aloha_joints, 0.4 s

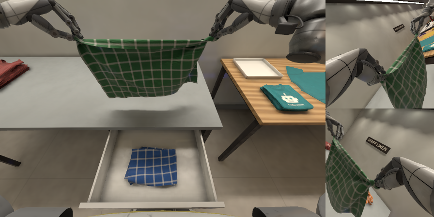R joints 60 86 -38 137 58 -37 51, 589 -176 1221, 47 38 -80, 62 51 60, 0, tips 18 46 135, 25 57 136, 6 55 137, -11 51 131. L joints 126 105 -127 118 -5 16 107, 583 283 1219, 43 -42 -80, -58 55 -60, 0, tips 17 -41 134, 26 -54 136, 6 -53 136, -11 -51 132. Torso joints 668. Base. Head 0 49. Camera 138 0 1363, 66 0 -76, 0 -100 0
[2.198, 1.827, -2.223, 2.052, -0.086, 0.285, 1.866, 0.00, 0.017, -0.041, 0.134, 0.026, -0.054, 0.136, 0.006, -0.053, 0.136, -0.011, -0.051, 0.132, 1.054, 1.502, -0.663, 2.383, 1.021, -0.638, 0.886, 0.00, 0.018, 0.046, 0.135, 0.025, 0.057, 0.136, 0.006, 0.055, 0.137, -0.011, 0.051, 0.131, 0.668, 0.000, 0.000, 0.000, -0.001, 0.849]

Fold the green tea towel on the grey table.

[2.172, 1.806, -2.212, 2.038, -0.042, 0.281, 1.826, 0.00, 0.019, -0.059, 0.128, 0.022, -0.043, 0.131, 0.006, -0.046, 0.133, -0.011, -0.051, 0.132, 1.059, 1.482, -0.678, 2.361, 1.024, -0.639, 0.867, 0.00, 0.020, 0.064, 0.129, 0.023, 0.047, 0.132, 0.006, 0.047, 0.133, -0.011, 0.051, 0.131, 0.668, -0.062, -0.002, 0.004, 0.000, 0.849]
